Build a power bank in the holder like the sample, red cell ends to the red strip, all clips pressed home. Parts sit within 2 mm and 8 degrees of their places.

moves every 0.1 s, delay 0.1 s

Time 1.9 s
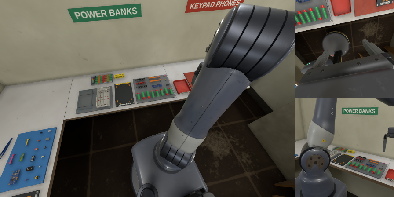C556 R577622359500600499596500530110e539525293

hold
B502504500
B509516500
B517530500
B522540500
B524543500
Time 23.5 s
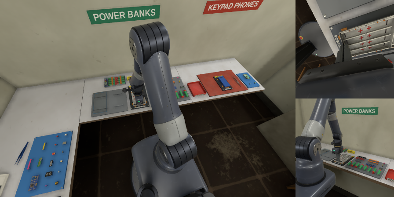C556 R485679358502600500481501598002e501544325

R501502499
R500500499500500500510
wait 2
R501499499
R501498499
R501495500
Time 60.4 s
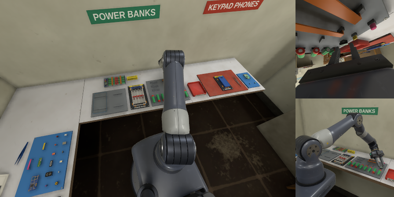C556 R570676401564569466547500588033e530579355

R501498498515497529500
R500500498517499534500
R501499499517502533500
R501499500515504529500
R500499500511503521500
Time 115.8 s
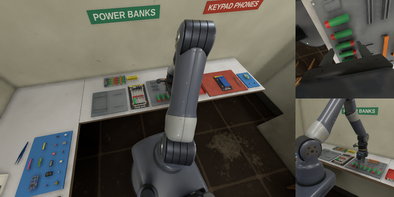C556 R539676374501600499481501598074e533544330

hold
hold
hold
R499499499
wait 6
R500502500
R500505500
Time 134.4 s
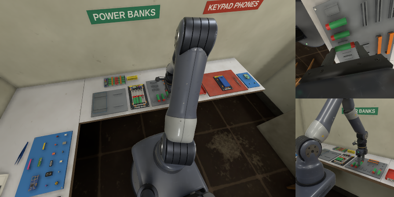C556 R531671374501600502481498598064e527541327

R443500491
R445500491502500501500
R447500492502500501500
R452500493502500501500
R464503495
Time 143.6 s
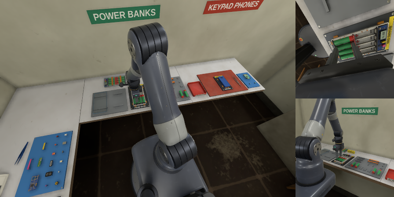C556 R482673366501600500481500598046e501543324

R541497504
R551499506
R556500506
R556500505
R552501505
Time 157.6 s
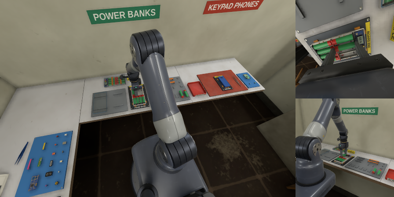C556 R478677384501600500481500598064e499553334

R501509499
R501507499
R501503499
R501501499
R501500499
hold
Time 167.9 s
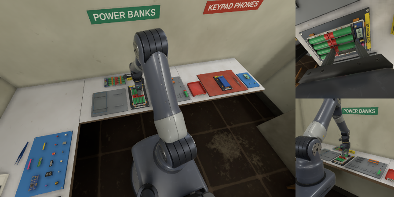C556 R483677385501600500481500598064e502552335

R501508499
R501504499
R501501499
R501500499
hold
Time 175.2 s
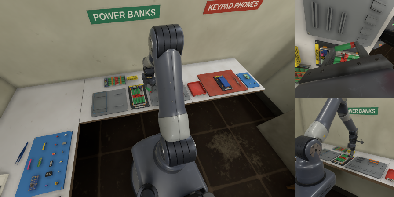C556 R499671384502600492553492416064e511549334

R470503501500533498500
R480505500500523498500
R491503500500511499500
R497502500500504500500
hold
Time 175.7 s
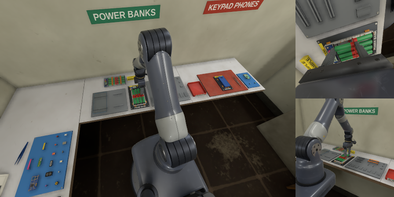C556 R489674385502600491519491402064e505552336

hold
hold
R501499499
hold
R502499499
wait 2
R501499499
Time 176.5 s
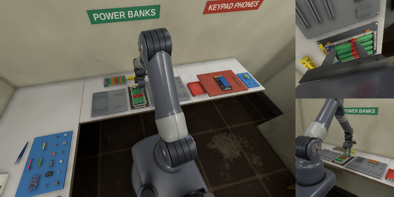C556 R489674385502600491519491402064e506552336

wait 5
R500502501
R499504502501500500500
R500504502504500501500
R501502500507500502500
R501502499506500501500
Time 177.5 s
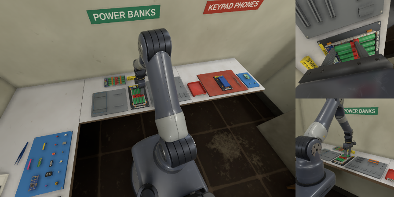C556 R489676386500600496519496402064e506552335

R501504499504500501500
R501506499
R501508499
R501509499
R500507499
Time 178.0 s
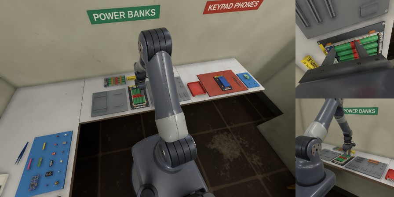C556 R489678386499600500519500402064e505552336

R500503499
R501500499
hold
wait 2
R501500499500500499510
R501500499500500499506
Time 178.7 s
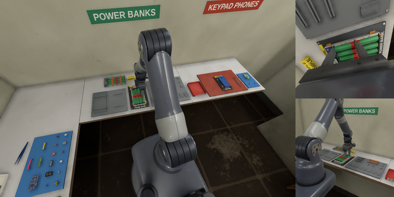C556 R489678386500600500519500402064e505552336

hold
hold
R500499499
R500497499
R500494499
R501493500
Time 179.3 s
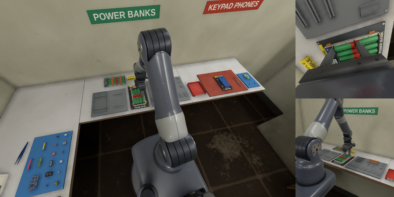C556 R489677385500600500519500402070e505552335

R500494500500500501474
R498496499
R496497498500500500500
R495499498
R494500499
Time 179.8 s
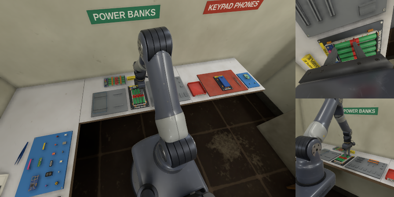C556 R488675385500600500519500402044e505551334

R497503499
R499506499
R501509499
R501510499
R501511499
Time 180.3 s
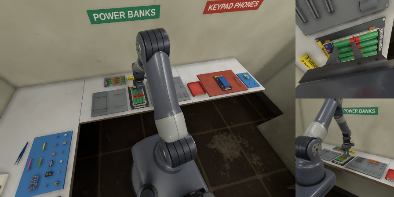C556 R486678385500600500519500402044e504552335

R501513499
R501512499
R501512499
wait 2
R501509499
R501506499
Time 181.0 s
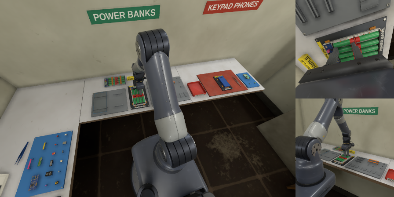C556 R486678386500600500519500402044e503553336

R501503499
R501501499
R501500499
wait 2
R501500499
hold
R501496499
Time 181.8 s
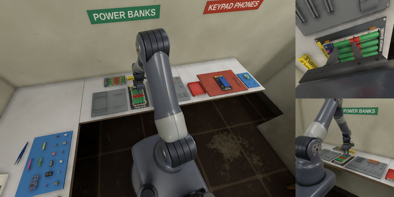C556 R486678385500600500519500402044e504553335

R500493499
R495493498
R488495497
R481497496
R477499495
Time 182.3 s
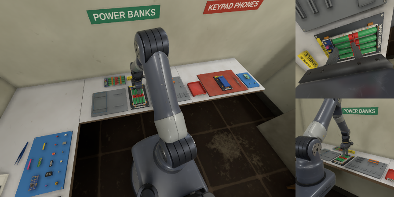C556 R481675384500600500519500402044e501551333

R481500495
R489500497
R496502499
R499505499
R501508499
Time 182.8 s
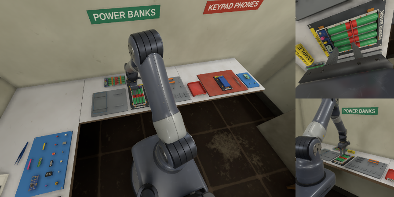C556 R475677383500600500519500402044e498553333

R501510499
R501509500
R501511499
R501512499
hold
hold
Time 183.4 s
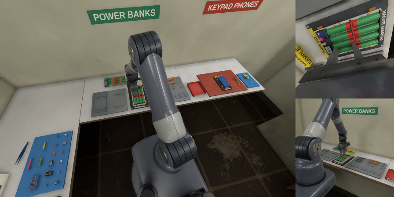C556 R475678383500600500519500402044e497554335

hold
R501509499
R501506499
R501503499
R501500499
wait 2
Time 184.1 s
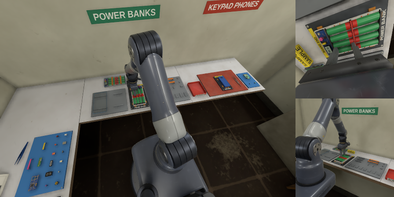C556 R475678383500600500519500402044e498554334

hold
R501496500
R502491500
R507487502500496500500
R514486505500491500540
R529491510500482500540
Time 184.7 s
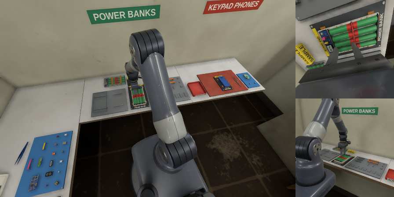C556 R478674384500600499525499403044e500551332

R543496515500473500540
R553499519500467500540
R559499522500463500540
R561500522500461500540
R561500522501461500540
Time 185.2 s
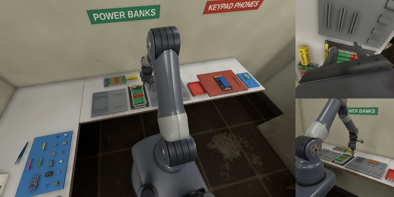C556 R507673394500600499577499436066e516552338

R561500522501461500536
R561500522500461500500
R558500521500462499500
R552501519500465499500
R540504514501473499500
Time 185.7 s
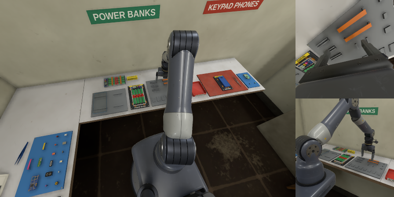C556 R536673405500600499600500496102e530556342

R527507509501483500500
R512506504500491500500
R504503501
hold
hold
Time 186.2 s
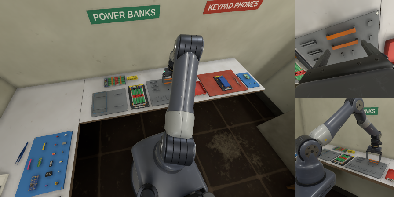C556 R546676408500600499598500519102e537562345

hold
hold
hold
R499499499
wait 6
R500502500
R500504500
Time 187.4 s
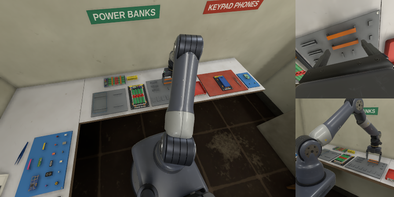C556 R545676409500600499598500519102e536562346

R500506499
R501507499
R501507499
R500505500
R500503499
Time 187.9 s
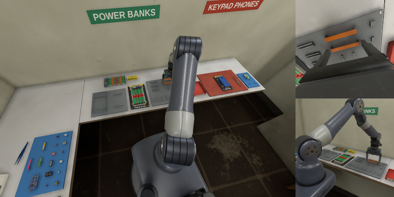C556 R546680409500600499598500519102e537564347

R500501499
hold
R500499499500500500480
hold
hold
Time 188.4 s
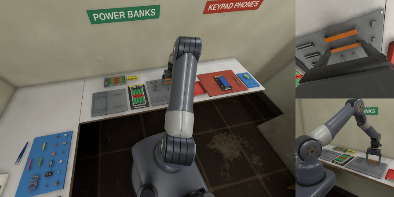C556 R546680408500600499598500519091e537564347

hold
hold
hold
R500495499
R499491499
R495486496
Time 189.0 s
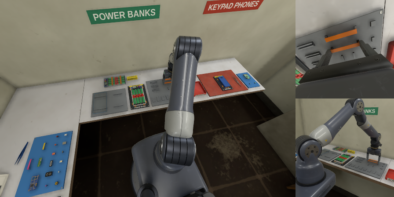C556 R545679408500600499598500519091e536563346

R488484491
R476488482
R464495474
R453499467
R449500463
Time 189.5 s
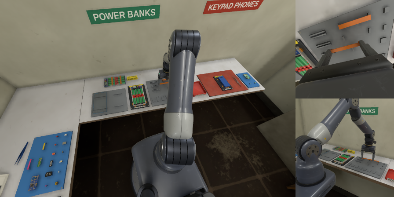C556 R530674398501600499598500519091e528554340

R447499462
R447499462
R448499463
R447499463
R450500464
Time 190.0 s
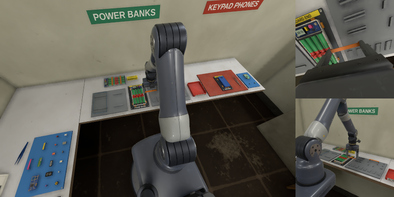C556 R500674378501600499598499519091e512546331

R456500468
R466501475
R478503483
R489503492
hold
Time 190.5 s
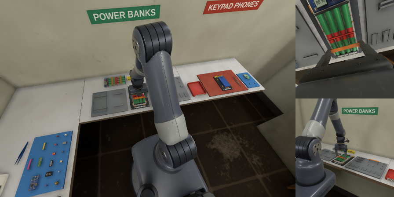C556 R484675367501600499598500519091e502544326

R500500500
R501500500
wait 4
R502500500
hold
hold
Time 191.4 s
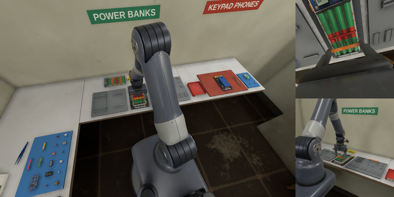C556 R484675367500600499598500519091e502545326

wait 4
R500502500
R500504500
R500504500
R501504500
R501503500
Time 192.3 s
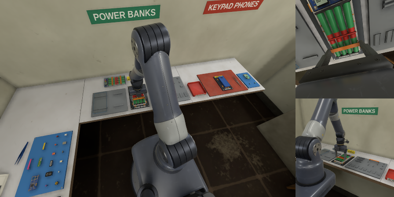C556 R484677367500600499598500519091e501546328

R501502499
hold
R501500499
hold
R501499498
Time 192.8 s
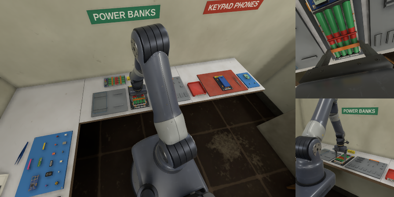C556 R484678367500600499598500519091e501546328

R501499499
R501500500
R501501500
R501502500
hold
